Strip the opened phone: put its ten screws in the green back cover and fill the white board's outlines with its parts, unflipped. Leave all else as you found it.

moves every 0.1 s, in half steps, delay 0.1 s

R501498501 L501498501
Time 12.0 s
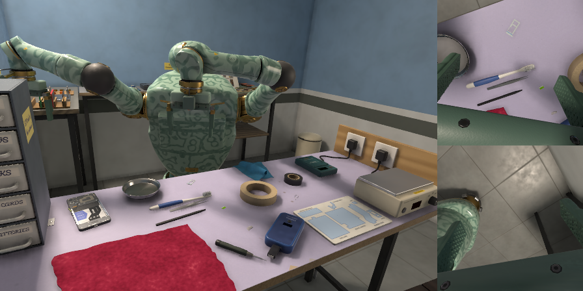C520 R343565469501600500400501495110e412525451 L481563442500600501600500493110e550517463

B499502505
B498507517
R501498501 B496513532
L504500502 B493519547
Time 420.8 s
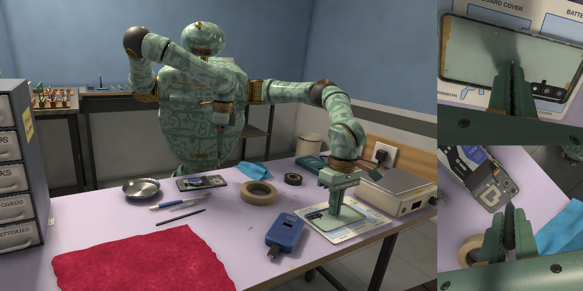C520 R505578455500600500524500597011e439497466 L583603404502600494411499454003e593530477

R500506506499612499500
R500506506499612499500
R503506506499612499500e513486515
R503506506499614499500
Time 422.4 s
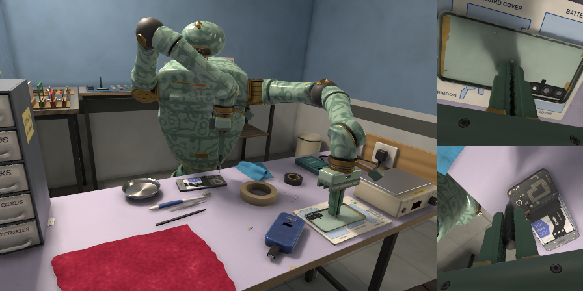C520 R507582457500600500498500400011e447490474 L583603404502600494411499454003e593530477

hold
hold
hold
L500498500499500501510
L499498501499500501509
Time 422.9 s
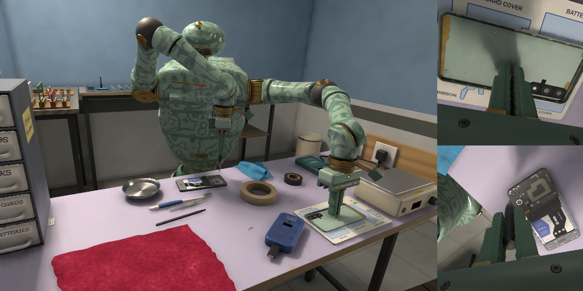C520 R506582457500600500498500400011e446490474 L583603404502600494411499454003e593530477

hold
hold
hold
hold
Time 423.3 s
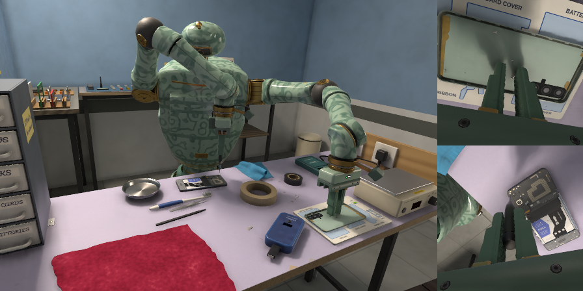C520 R506582457500600500498500400011e446490474 L583603404502600493411498454012e593530477

L500494500
L500488500
L499474501
L500460503
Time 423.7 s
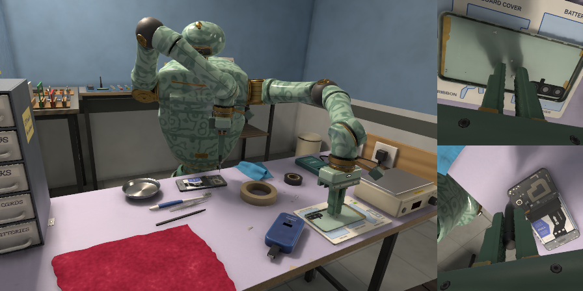C520 R506582457500600500498500400011e446490474 L583602403502600493411498454012e593530477

L500462503
L499480501
hold
hold
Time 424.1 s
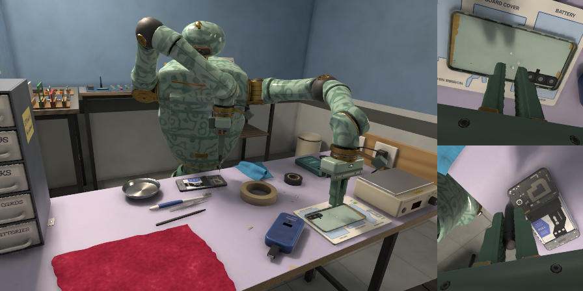C520 R506582458500600500498500400011e446490474 L583595404502600493411498454012e594526478

hold
R500504500
R500510500
R499510501
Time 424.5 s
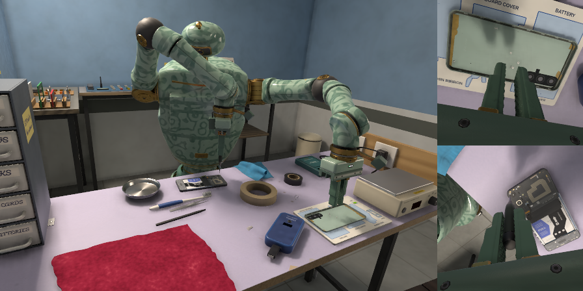C520 R506583457500600500498500400011e447490474 L583595404502600493411498454012e593527478

R499508501
hold
hold
hold
R501502501500482500500
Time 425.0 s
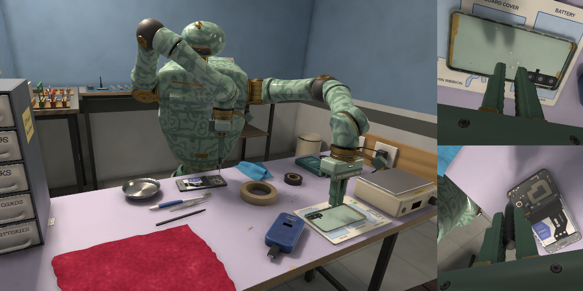C520 R506584457500600500498500400011e447491473 L583595404502600493411498454012e593527478

R501502501500464500500
R500502500500444500500
R500502500501426499500
R500502500503410500500
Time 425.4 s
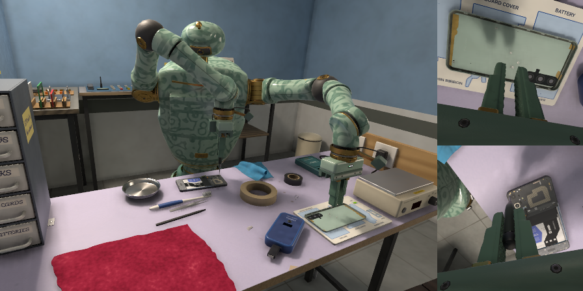C520 R506584457500600500523500403011e446492472 L583595404502600493411498454012e593527478

R501502501501400501500
R501502501500394500500
R501502501500394500500
R503502500503394500500
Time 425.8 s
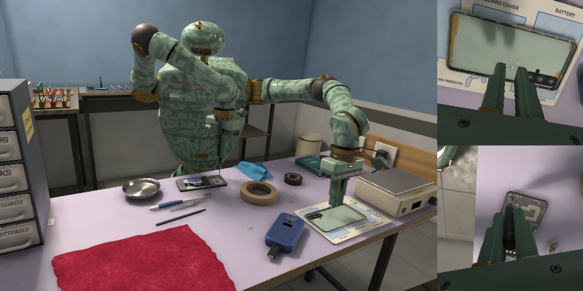C520 R506584457500600500582500442011e444495469 L583595404502600493411498454012e593527478

R503502500501394501500
R501500501501394499500
R501500501501394499500
R501500501500394500500
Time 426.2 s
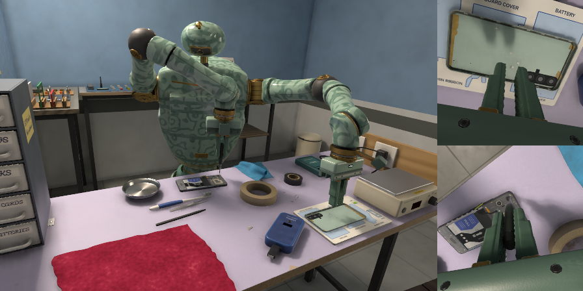C520 R507584457500600500598500518011e442499466 L583595404502600493411498454012e593527478

R501500501500394500500
R501500501501394501500
R501500501501394501500e496506496
R500500503501394499500
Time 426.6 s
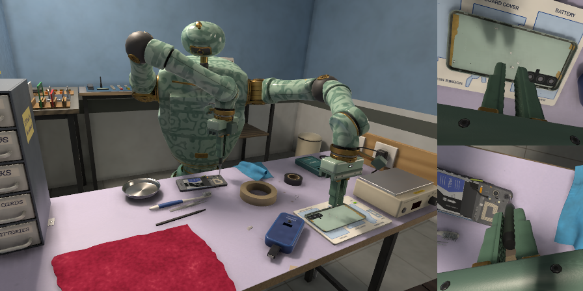C520 R507584457499600500555500583011e441501464 L583595404502600493411498454012e593527478

R500500503501394499500
R500500503501396501500
R500500503501396501500
R500500503501394501500
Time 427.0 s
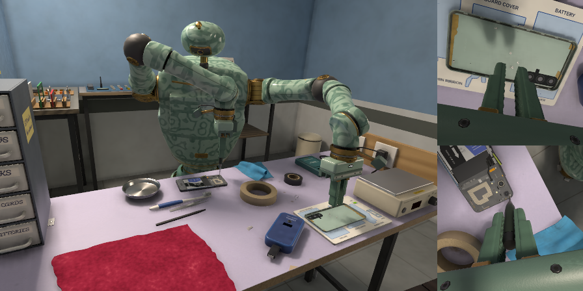C520 R507584457500600500479500598011e440503463 L583595404502600493411498454012e593527478

R499500501501394501500
R499500501501396501500
R499500501501396501500
R499500501501394501500e496502498
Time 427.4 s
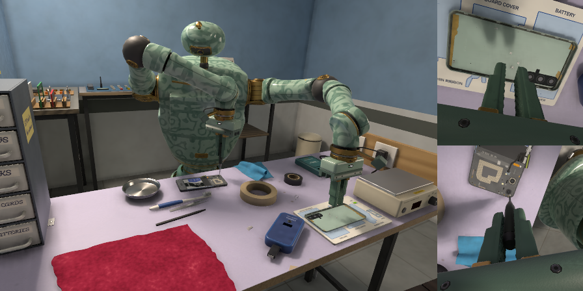C520 R507584457500600500415500553011e439504462 L583595404502600493411498454012e593527478

R499500501501394501500 Le496492498
R497500500501394501500
R497500500500396500500
R497500500500396500500
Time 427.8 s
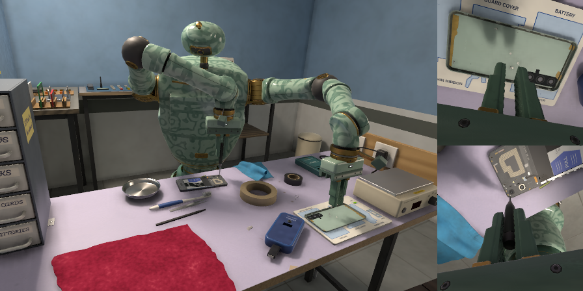C520 R506584457500600500403500476011e439505461 L583595404502600493411498454012e593525478

R499500501501402501500
R499500501500438503500
hold
hold
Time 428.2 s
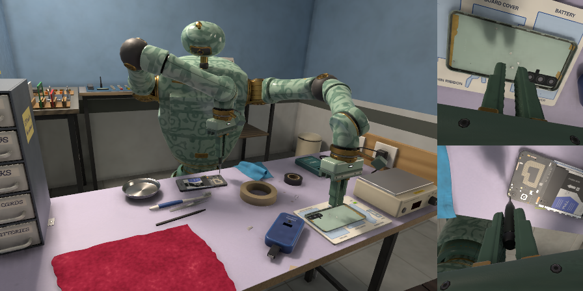C520 R506584457500600500438500422011e438506461 L583595404502600493411498454012e593526478

R499500501500500500500
hold
R499496501
R500490503500502500500
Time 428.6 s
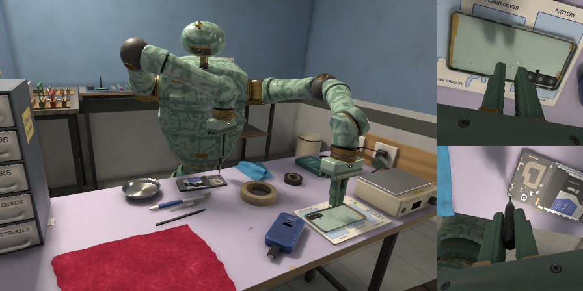C520 R506584457500600500439500421011e438506461 L583595404502600493411498454012e593526478

R501488501500514500500
R501490501500532500500
R501494501500566500500
R500494503499598499500e503490506
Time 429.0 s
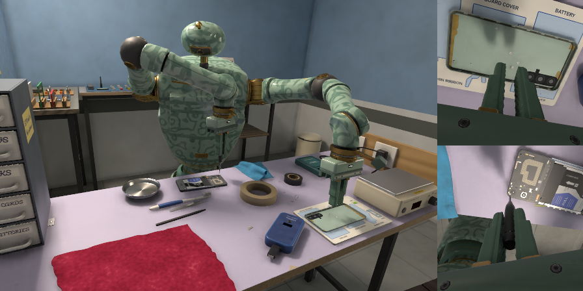C520 R506582457500600500430500429011e438505461 L583595404502600493411498454012e593526478

R500496503499612499500
R501498501499612499500
R501500501499614499500
R501500501499614499500
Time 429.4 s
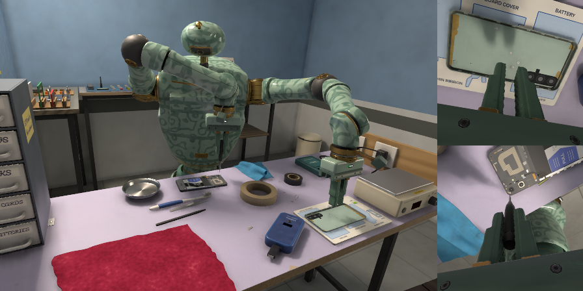C520 R506582458500600500400500500011e438503462 L583595404502600493411498454012e593525478

R501498501499614499500e505492506
R501498499499614499500
R501498499499614499500 L501498501
R500498500499614499500e501488507
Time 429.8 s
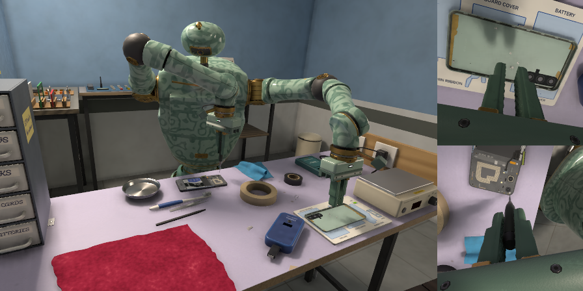C520 R507582458500600500435500576011e439502463 L583595404502600493411498454012e593526478

R500498500499614499500
R500500500499614499500
R500500500499614499500
R499500501499614499500
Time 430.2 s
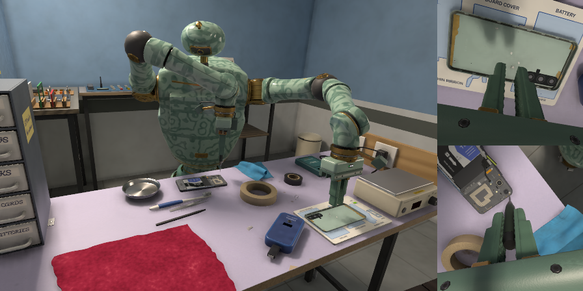C520 R507582457500600500516500599011e440500464 L583595404502600493411498454012e593526478

R499498501499614499500e509484513
R500498500499614499500
R499498499499614499500
R497498500499616499500
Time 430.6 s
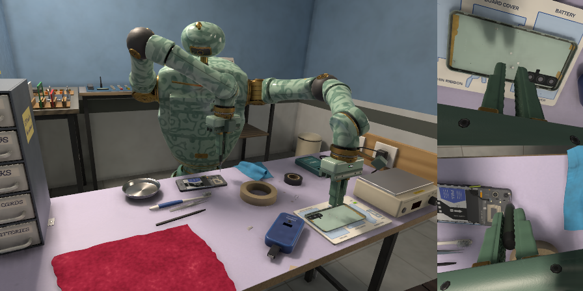C520 R507582457500600500585500552011e442498467 L583595404502600493411498454012e593526478

R497498503499614499500
R497500503500614500500
R499500501500614500500
R499498501499616499500
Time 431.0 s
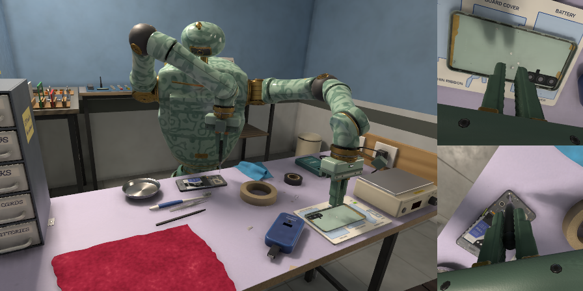C520 R506582457500600500595500468011e443495469 L583595404502600493411498454012e593526478

R500498503499616499500e508488512
R500498503499614499500
R499498501499614499500e507490510
R497500503499606499500
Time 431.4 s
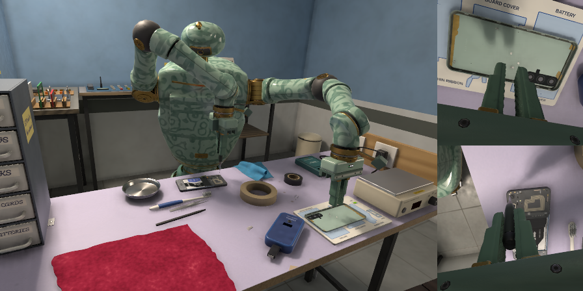C520 R507582457500600500537500407011e445492472 L583595404502600493411498454012e593526478

R499500501500566500500
R500498503
hold
hold
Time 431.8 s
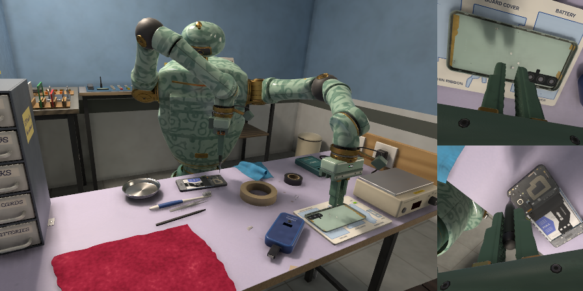C520 R506582458500600500487500401011e446490474 L583595404502600493411498454012e593526478

R500504500
R500510500
R500510500
R499506501
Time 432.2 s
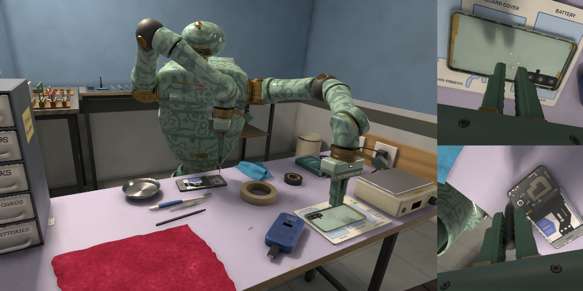C520 R506584457500600500487500401011e447491473 L583595404502600493411498454012e593526478

hold
hold
hold
hold
